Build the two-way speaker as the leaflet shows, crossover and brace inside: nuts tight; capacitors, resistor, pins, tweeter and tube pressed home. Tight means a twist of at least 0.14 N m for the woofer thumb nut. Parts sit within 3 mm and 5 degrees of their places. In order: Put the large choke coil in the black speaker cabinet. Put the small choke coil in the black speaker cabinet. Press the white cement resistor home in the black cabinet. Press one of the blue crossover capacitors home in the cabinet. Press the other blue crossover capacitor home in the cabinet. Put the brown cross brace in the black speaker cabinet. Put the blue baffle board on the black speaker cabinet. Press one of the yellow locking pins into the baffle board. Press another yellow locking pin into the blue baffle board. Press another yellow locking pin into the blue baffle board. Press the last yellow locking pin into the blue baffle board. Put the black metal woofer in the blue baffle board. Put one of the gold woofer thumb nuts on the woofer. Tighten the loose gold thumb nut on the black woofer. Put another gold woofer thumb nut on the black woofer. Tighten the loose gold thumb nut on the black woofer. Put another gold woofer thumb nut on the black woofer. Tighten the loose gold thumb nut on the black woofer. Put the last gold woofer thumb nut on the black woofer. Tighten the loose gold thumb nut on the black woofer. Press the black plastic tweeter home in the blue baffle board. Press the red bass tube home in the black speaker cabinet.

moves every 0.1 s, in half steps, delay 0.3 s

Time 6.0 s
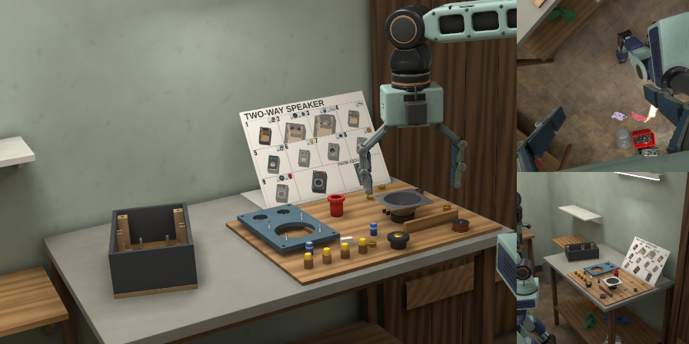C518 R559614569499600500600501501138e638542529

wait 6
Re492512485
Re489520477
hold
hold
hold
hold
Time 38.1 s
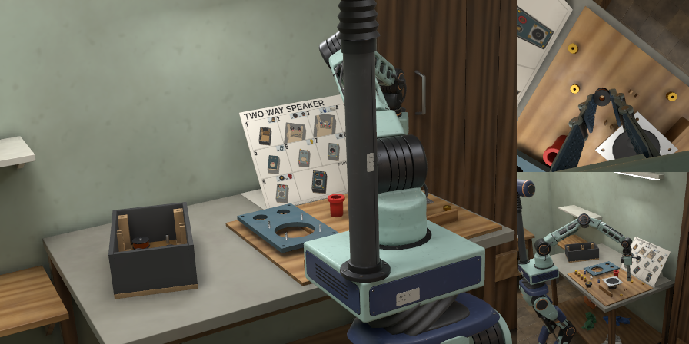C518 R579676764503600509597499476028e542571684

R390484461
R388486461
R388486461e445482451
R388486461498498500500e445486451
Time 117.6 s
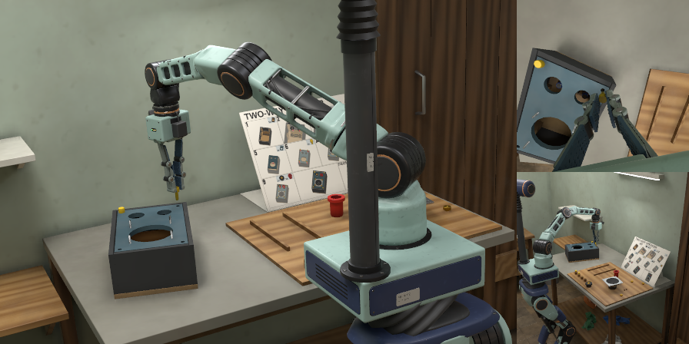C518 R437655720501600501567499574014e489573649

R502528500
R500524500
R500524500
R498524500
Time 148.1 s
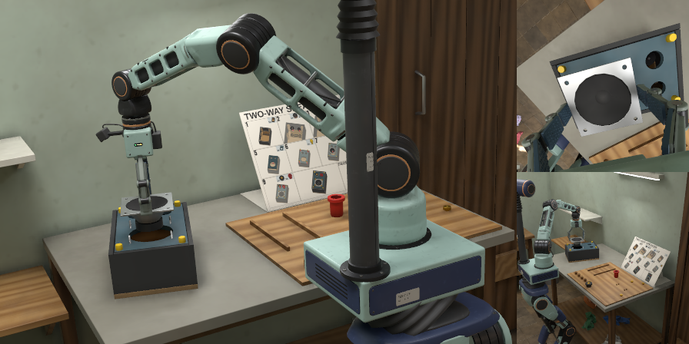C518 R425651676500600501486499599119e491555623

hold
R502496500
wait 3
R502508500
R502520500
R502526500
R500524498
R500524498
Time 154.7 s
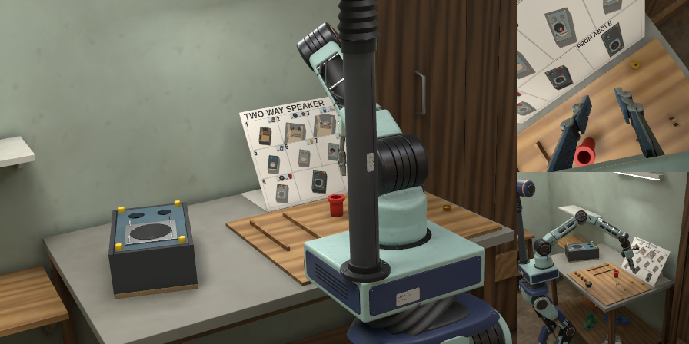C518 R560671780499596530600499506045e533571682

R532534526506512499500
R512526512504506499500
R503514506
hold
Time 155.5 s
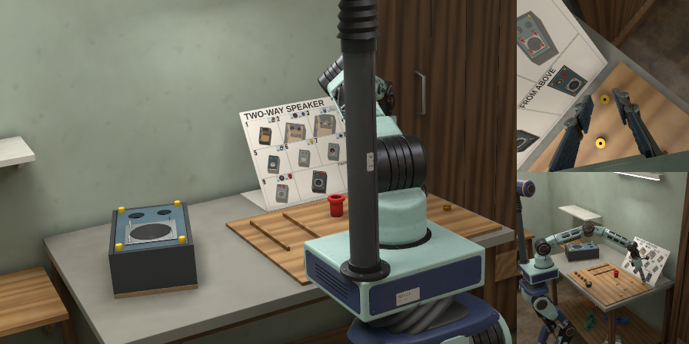C518 R580683794506594533599499483041e543590693

R500534500
R500526500
R500516498
hold
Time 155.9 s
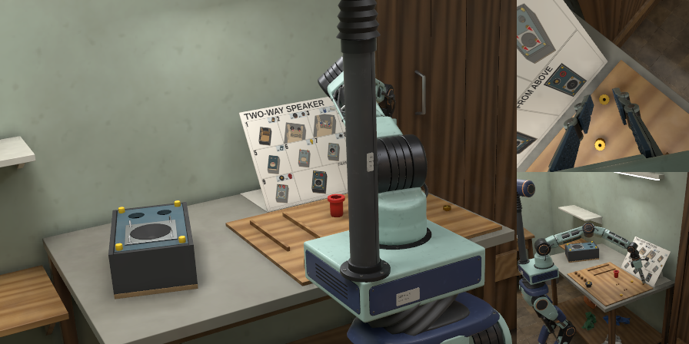C518 R579686794506594534599499483041e543591693

hold
R500500502500500500468
hold
hold
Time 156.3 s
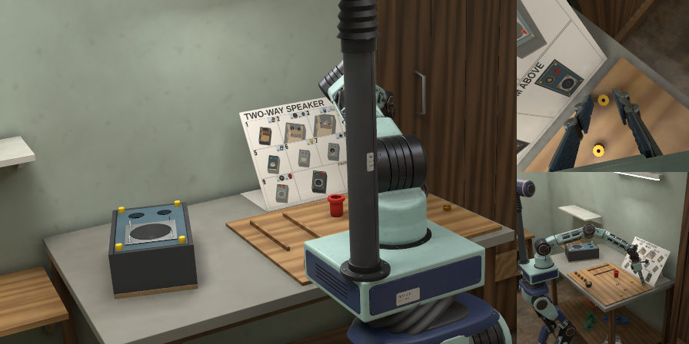C518 R579689794506594534599499483041e543593694

hold
hold
hold
hold
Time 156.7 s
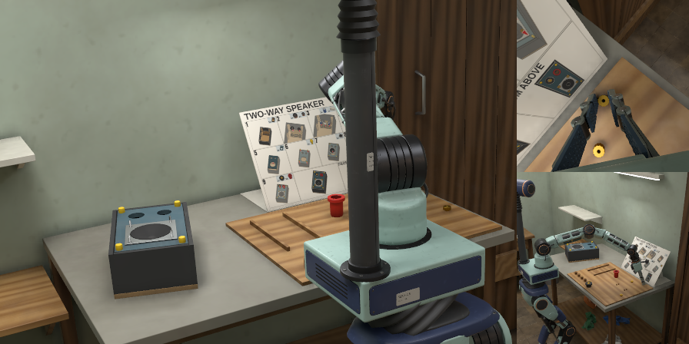C518 R579689794506594534599499483021e544593694

hold
R498486498500498500500
R493470495500496500500
R473454481500488500500
R449448467500476500500
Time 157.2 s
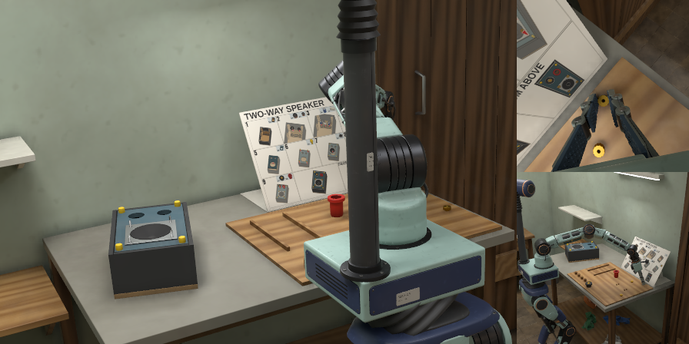C518 R579689794506594534599499483021e544593694

R425448452500464500500e460422461
R409458442498458500500
R402472437498454500500
R398478435498450500500
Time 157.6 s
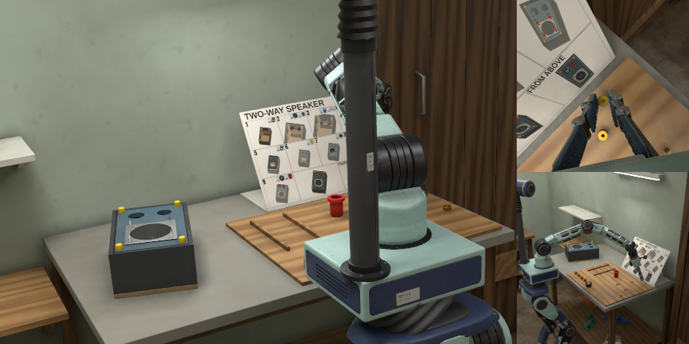C518 R572679789502594535600499497021e538578687

R396482434498450500500
R398484435498452500500e482452458
R398484435498452500500e482458460
R398482435498452500500e487462461
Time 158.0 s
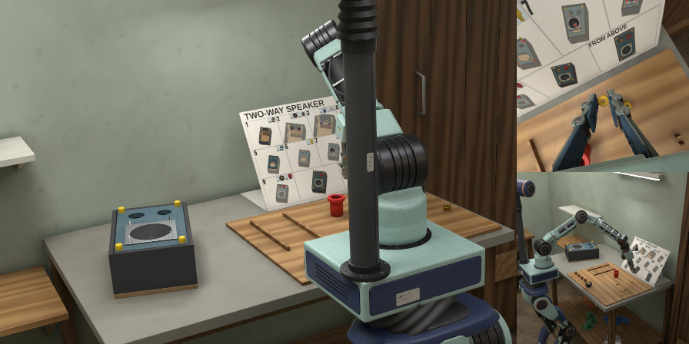C518 R553673777492594534596499527021e533566680

R400482435498452500500e489466463
R400484433498450500500e489470467
R398484435498450500500e490474469
R398482435498452500500e488480469
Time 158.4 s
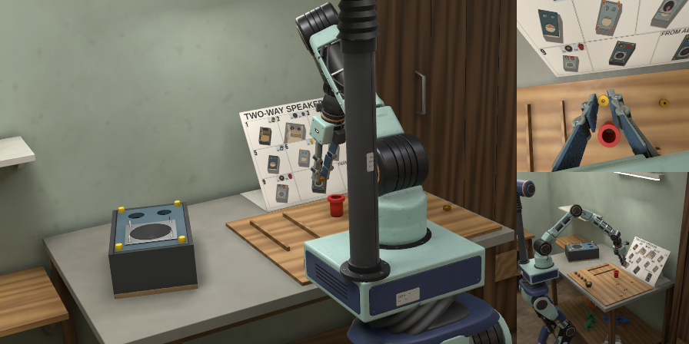C518 R528669762480594528578498563021e529554668

R400482435498452500500e486484472
R398482433498450502500e484486474
R400482433500450502500
R402484435500452500500
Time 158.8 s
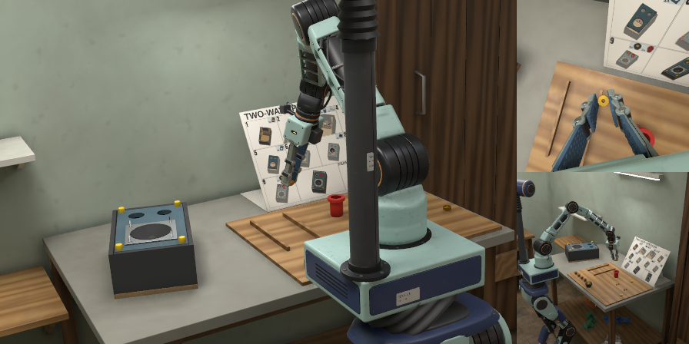C518 R509666749472594519554498584021e527550663

R400482433500452500500
R400482435498452500500
R402482435498452500500
R402484435500452500500e468508486
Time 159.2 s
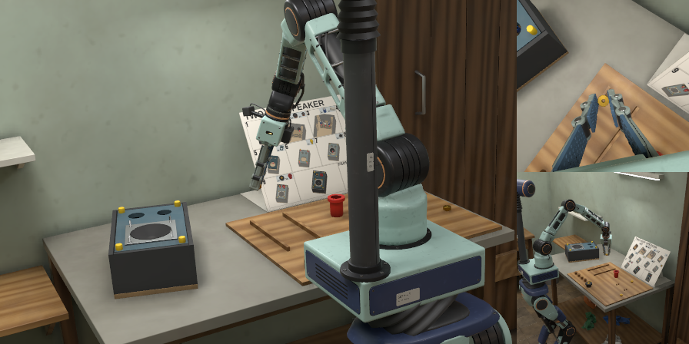C518 R487662735467594508519498598021e524547657

R400484435500452500500e464512487
R398482433500452502500e462516491
R400482435500452502500
R402482435500452502500
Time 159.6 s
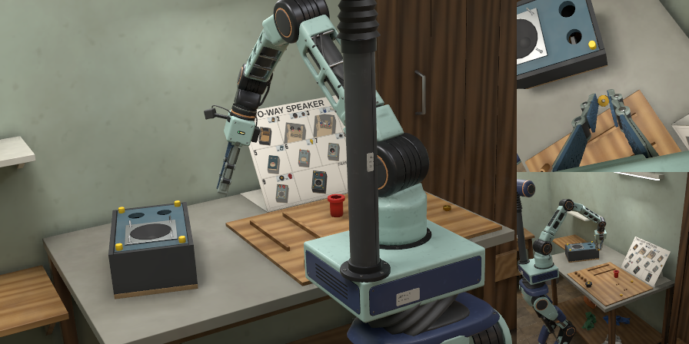C518 R465658721467594495483499599021e518548654

R400484435500452500500
R400484433498452500500
R402488437498452500500
R407494440500454502500
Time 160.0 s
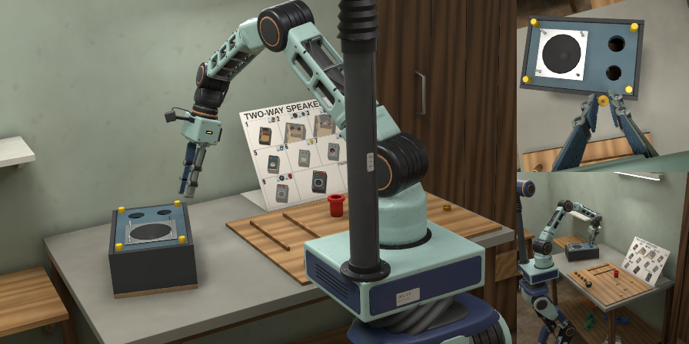C518 R443654707471594484449499586021e510552652

R420504446500462502500
R435510456500470502500
R460516475500482502500
R480518489498492502500
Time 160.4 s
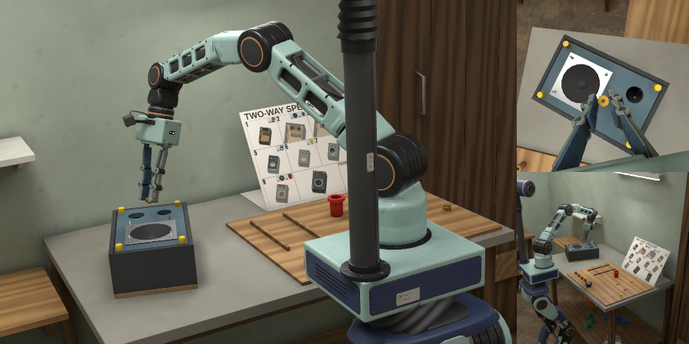C518 R422652693479594474422500562021e499563653

R495510497
hold
R500500500
hold
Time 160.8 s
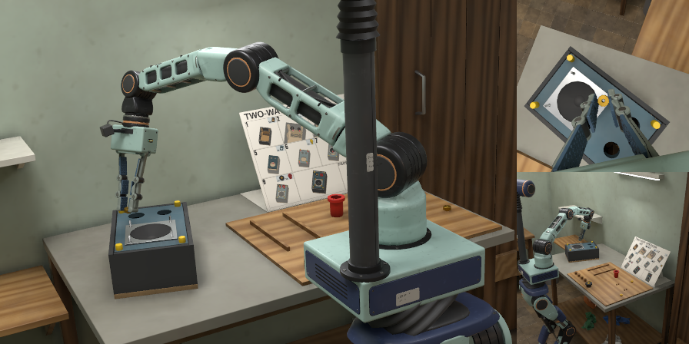C518 R412655686483594471413499549021e492572653

hold
hold
R500510500502498500500e493504493
R500520502
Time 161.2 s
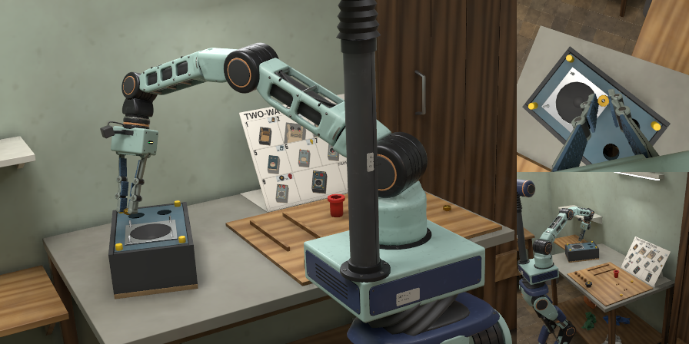C518 R412655687482594471413499549021e492572654

R500528500
R500526500
R500522500
R500516500
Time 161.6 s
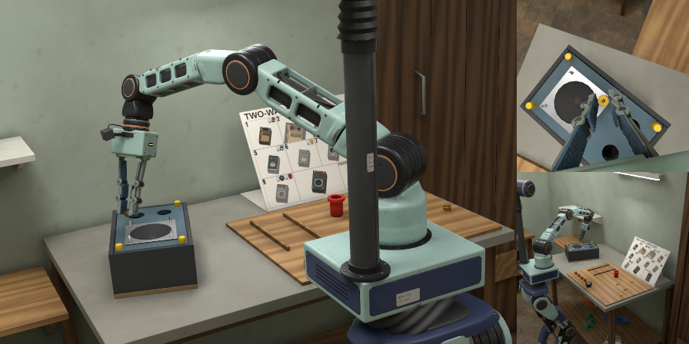C518 R412658687483594471412499548021e491573653

R500510500
hold
hold
R500502500500500500510
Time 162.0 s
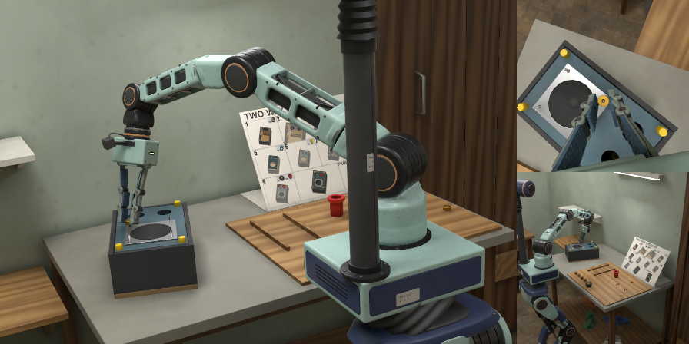C518 R412663687483594471412499548021e491574653

R500502500500500500505
hold
hold
R498496498504484497500
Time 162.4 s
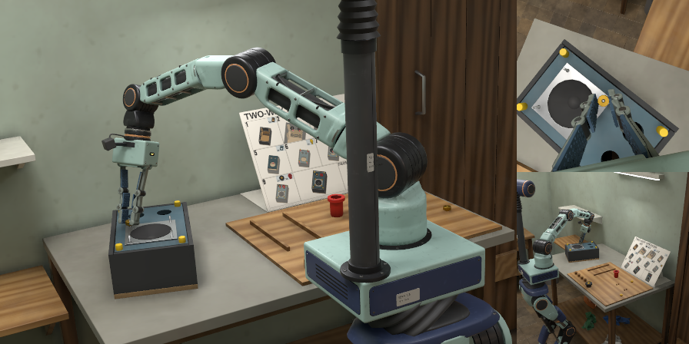C518 R412663687483594471412499548024e491574653

R497490496513454494500
R497490496519430493500
R500494498523422495500
R502500500524424499500
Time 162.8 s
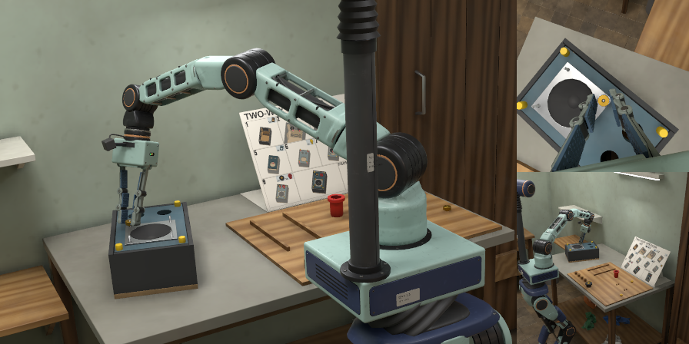C518 R412663687485595471410499544026e490576653

R502500500523422503500
R500502500521422507500
R500508502521424509500e509446464
R500506500517440508484
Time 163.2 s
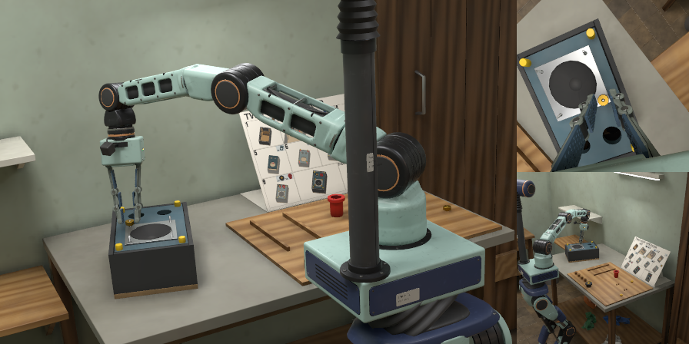C518 R412661686501599484400499490026e485581650

R500502500509470505500
hold
hold
hold
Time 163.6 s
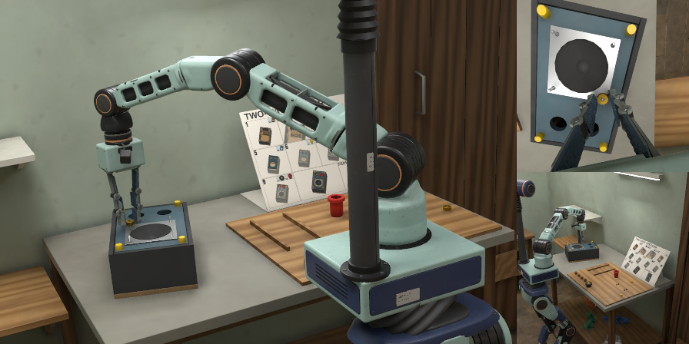C518 R412662686500600499419500441025e486572643

hold
hold
hold
R498502500500550500500
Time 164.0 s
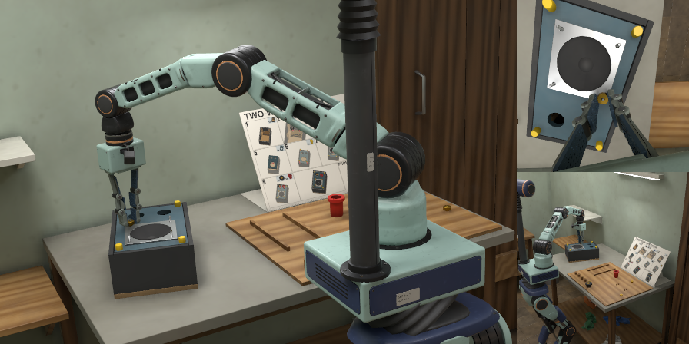C518 R412662686499600500422500438019e486571643

R498502500500600500500
R498502500500618500500
R498502500500618500500
R498502500500618500500e487506478
R498502500500618500500
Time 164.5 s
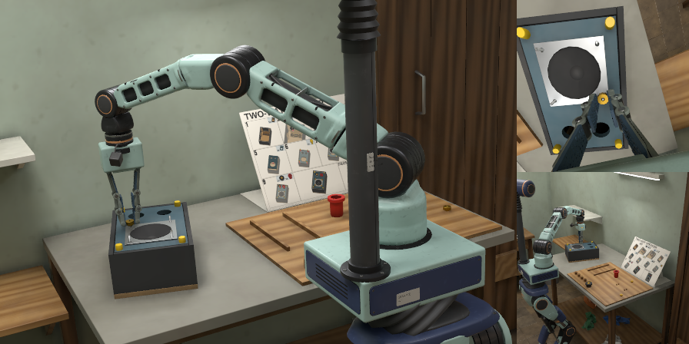C518 R412662686499600500402500480019e485571642

R500502500500622500500
R500502500500620500500
R500502500500620500500
R500502500500620500500
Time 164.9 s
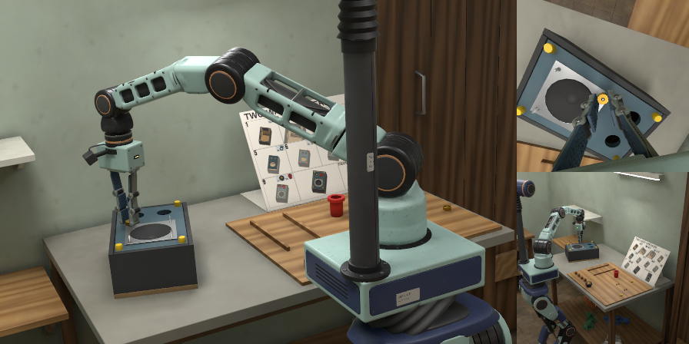C518 R412662686500600501423499564019e483572638

R500502500500618500500e487512480
R500502500500620500500
R500502500500620500500
R500502500500620500500
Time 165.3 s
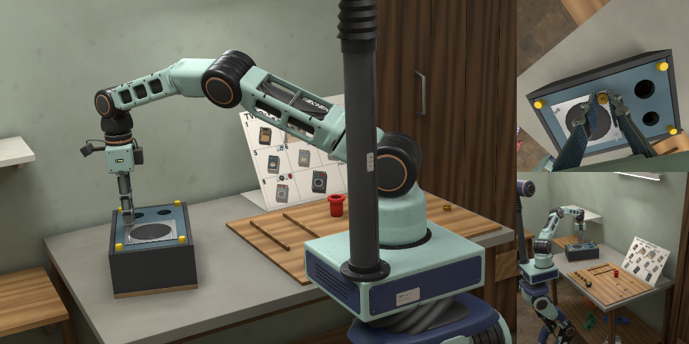C518 R412663686500600501502499600019e481573635

R500502500500620500500
R500502500500618500500e488514484
R500502500500618500500
R500502498500620500500
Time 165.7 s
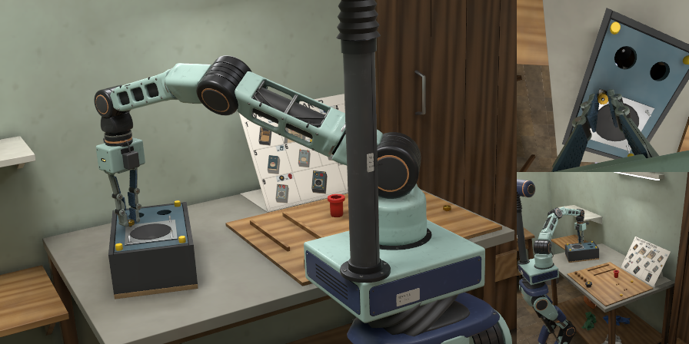C518 R412663687500600501579499561019e479576631

R500502498500620500500
R500502498500618500500
R500502498500620500500e490514487
R500502498500618500500
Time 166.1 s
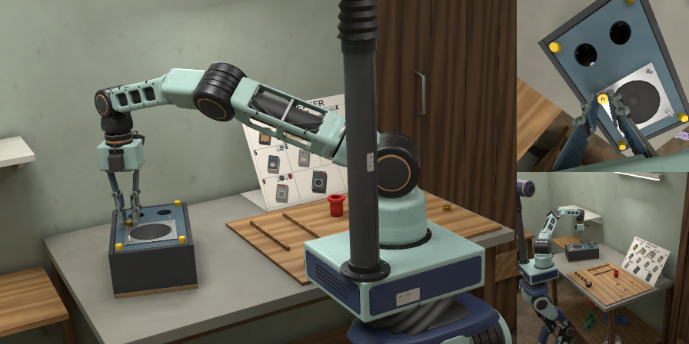C518 R412663687500600501597500477019e477578628

R500502498500618500500
R500502498500620500500
R498502498500620500500e492516489
R498502498500616500500
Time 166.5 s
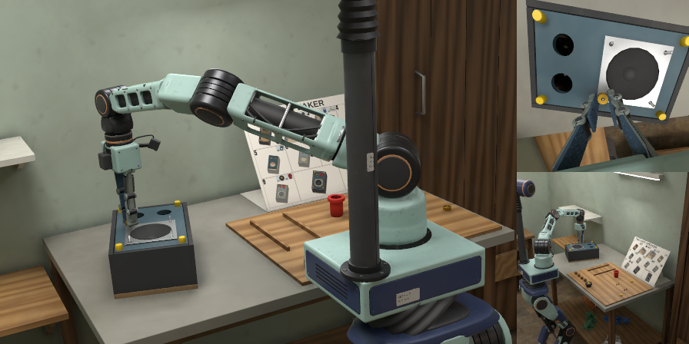C518 R412663687500600501543500410019e475581626

R498502498500592500500
R498502500500564500500
R498502500500536500500
hold
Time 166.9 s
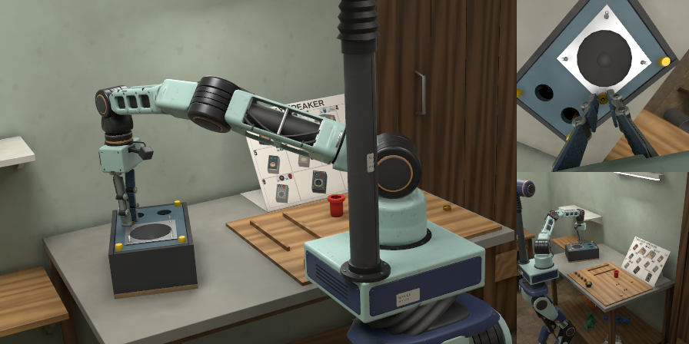C518 R412663687500600500459501409019e474583624

hold
hold
R498502500500498500510
R498502500500498500506
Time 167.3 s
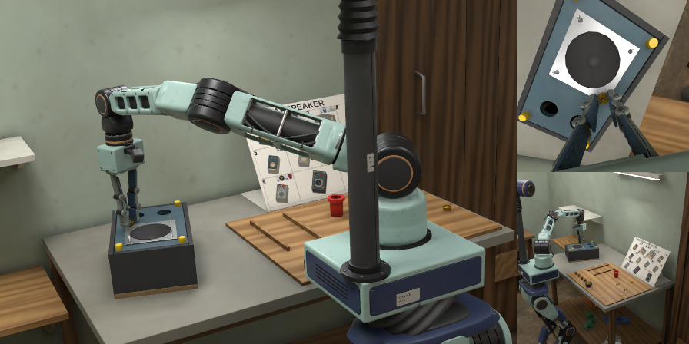C518 R412663687500600500440501420019e473584623

hold
R502500502500500500500
R502496502500474500500
R500492500500426500500e502494502
R500492502500392500500
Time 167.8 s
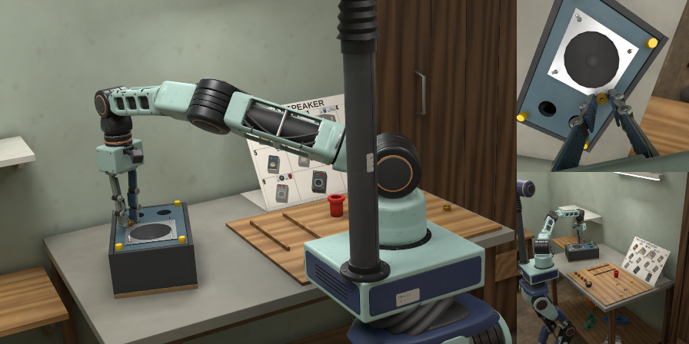C518 R412663686500600500440500420026e473584623

R500496502500382500500
R500498502500382500500
R500498498500380500500
R500498500500380500500e505490507
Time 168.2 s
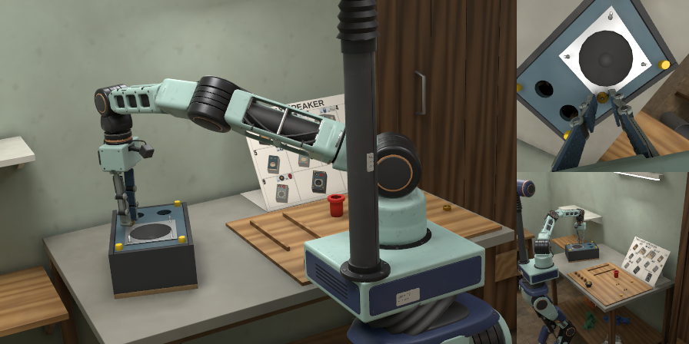C518 R412662686501600500483500401026e474583624

R500500502500380500500
R500502500498380500500
R498500500498382500500
R498498500500380500500
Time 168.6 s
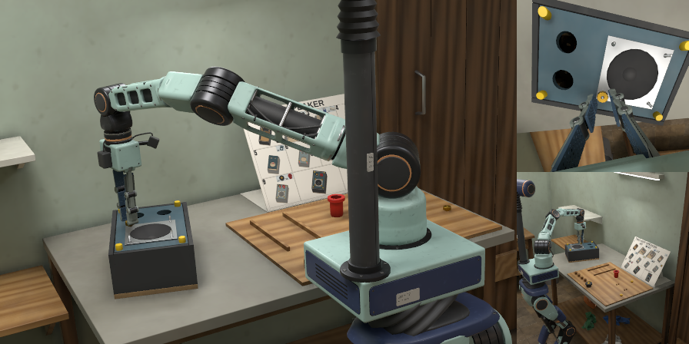C518 R412661687501600501574500433026e476579627

R500500500500380500500e509490505
R500500500500380500500
R500500500500380500500
R500500500500382500500
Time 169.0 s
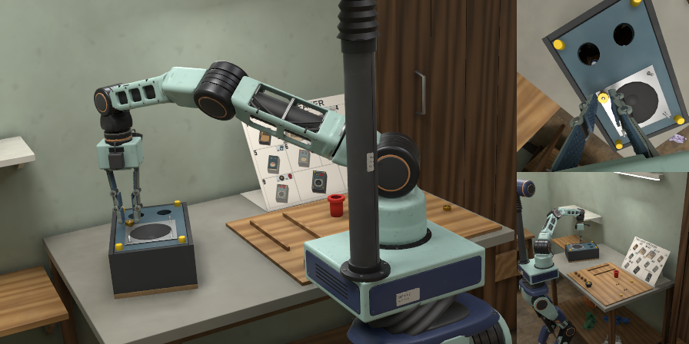C518 R412662687500600501600500504026e477577629

R500500500500382500500
R500500500500380500500e508492511
R500500500500382500500
R500500498500380500500
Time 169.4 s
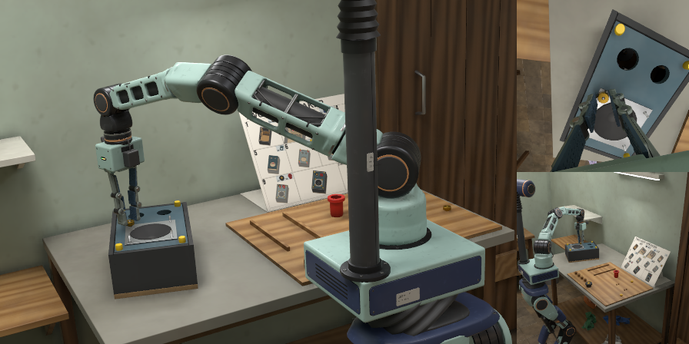C518 R412662687500600501559499580026e479575632

R500500500500382500500
R502500500500380500500
R500500498500382500500e508494513
R500500500500380500500
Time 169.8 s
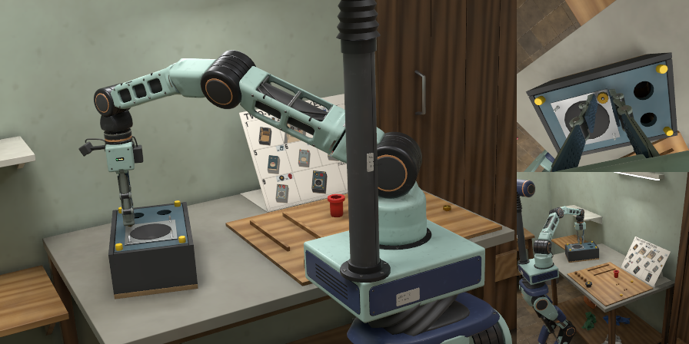C518 R411662686500600501463499593026e482573636

R500502500500382500500
R500502502500400500500
R500506500500434500500
R500506498500464500484
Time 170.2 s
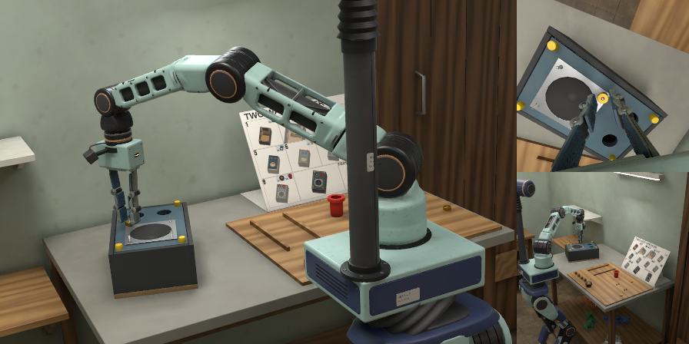C518 R412662686500600501404499530026e484572639

R502504500
hold
hold
hold
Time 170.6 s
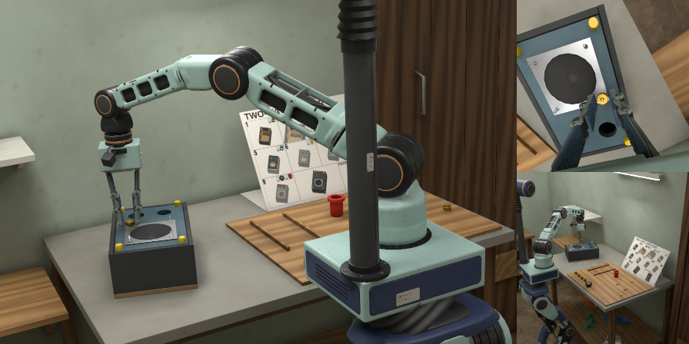C518 R411663686500600500401500487025e485572641

hold
hold
hold
hold
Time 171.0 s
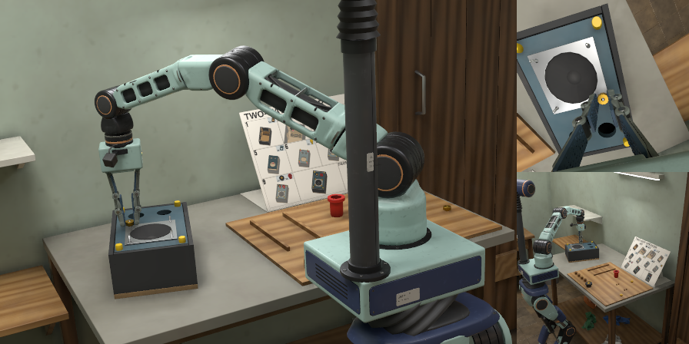C518 R412663686500600500401500486019e485572641

R498500500500550500500
R498500500500598500500e489504479
R498500500500618502500
R498500500500618500500
R498500500500620500500
R500500500500620500500
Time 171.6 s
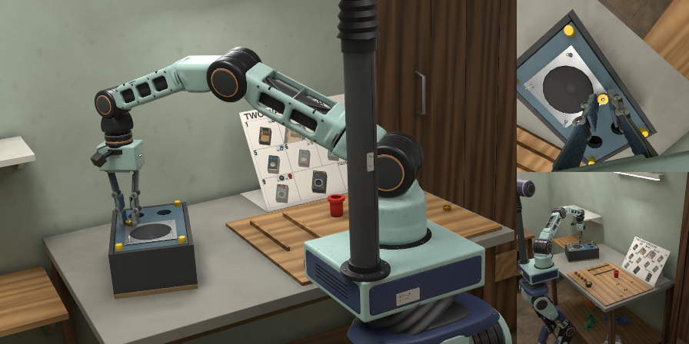C518 R412663686499600500409499542019e483572638

R500500500500620500500e487510478
R500500500500620500500
R500500500500618500500
R500500500500618500500
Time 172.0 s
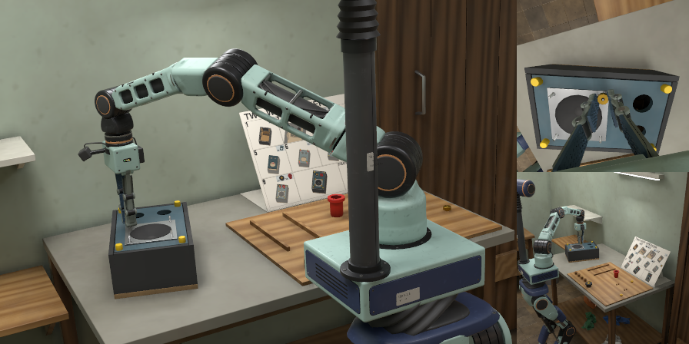C518 R412663686499600500466499594019e482573636

R500500500500620498500
R500500500500622498500
R500500500500618500500e489512481
R500500500500620500500
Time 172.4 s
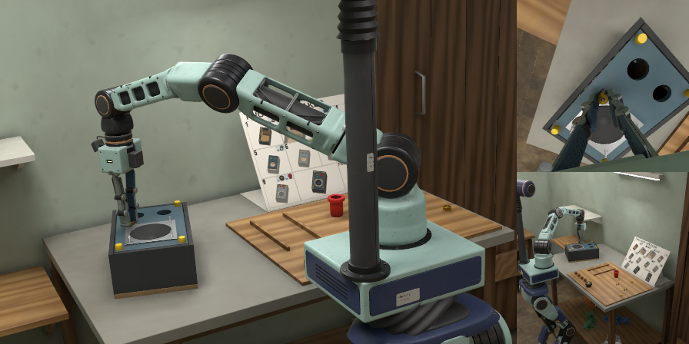C518 R412663687500600501552499586019e480575632

R500500500500620500500
R500500498500620500500
R500500498500618500500
R500500498500618500500e490514485
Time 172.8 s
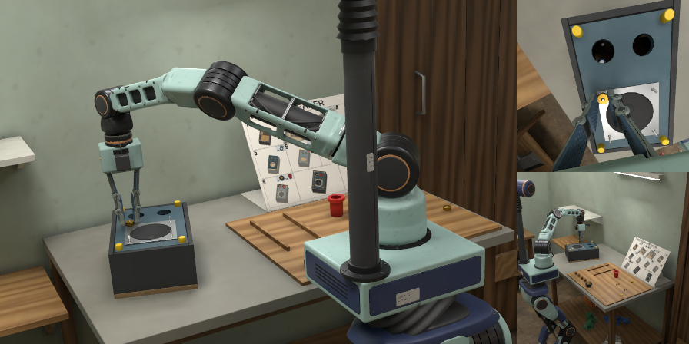C518 R412663687500600500599500513019e477578629

R500500498500620500500
R500500498500620498500
R500500500500622498500
R498500500500620500500
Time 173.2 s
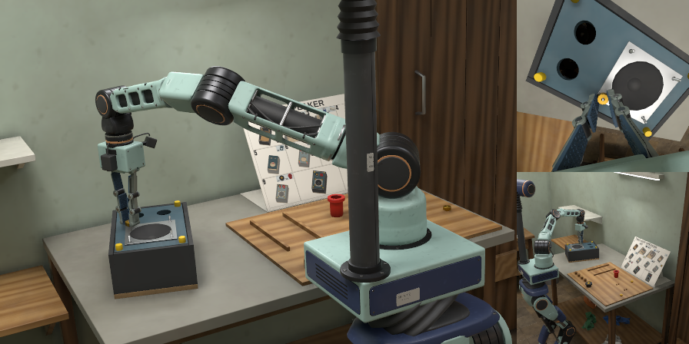C518 R412663687500600500565500424019e475581626

R498500500500618500500e492514487
R498500500500614500500
R498500500500584500500
R498500500500552500500
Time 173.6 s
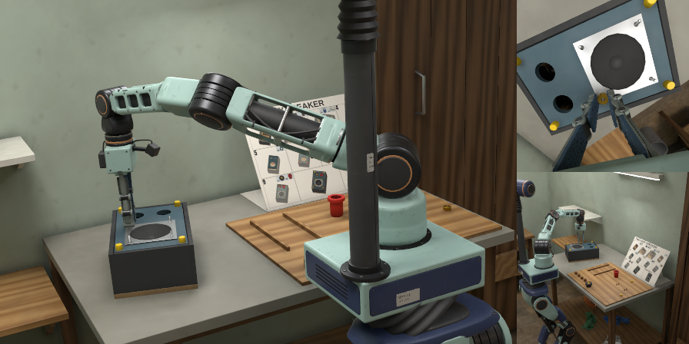C518 R412663687500600500492500400019e474582625

R498500500500524500500
hold
hold
R498500500500498500510
